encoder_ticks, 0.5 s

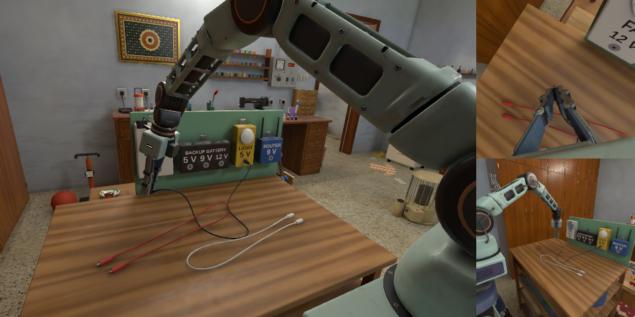R joints -20 53 -4 72 18 41 -42, 673 247 124, 20 22 -95, 74 -67 0, 11. Torso joints 441. Base. Camera -43 327 470, 84 -43 -33, -44 -90 6
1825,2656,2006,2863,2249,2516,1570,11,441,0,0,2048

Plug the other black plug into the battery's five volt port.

1805,2591,1867,3018,2338,2339,1827,0,442,0,0,2048
